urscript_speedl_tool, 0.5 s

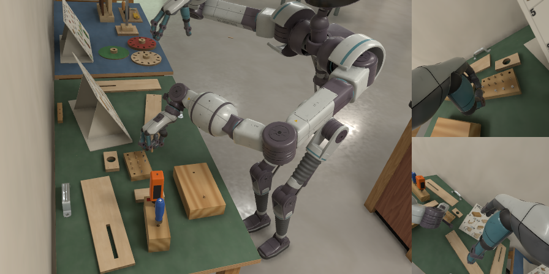R -56 597 1463, 0 100 0, -85 0 -52, 119, tips 21 -14 152, 30 130 154, 6 130 155. L -92 988 1198, 2 98 -18, 74 10 66, 0, tips 24 -46 132, 28 -69 134, 9 -56 79. Base. Camera 1888, 8 60 80, 99 -13 0

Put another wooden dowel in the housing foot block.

speedl(in_tool([0.000, 0.000, 0.000, 0.00, 0.00, 0.00]), a=5) # right
rq_move(0) # right
set_thumb([0.000, 0.000, 0.000]) # right
set_index([0.000, 0.000, 0.000]) # right
set_middle([0.000, 0.000, 0.000]) # right
speedl(in_tool([-0.202, 0.107, -0.019, 0.06, 0.05, 0.50]), a=5) # left
rq_move(255) # left
set_thumb([0.000, 0.000, 0.000]) # left
set_index([0.000, 0.000, 0.000]) # left
set_middle([0.000, 0.000, 0.000]) # left
set_base([0.000, 0.000, 0.000])
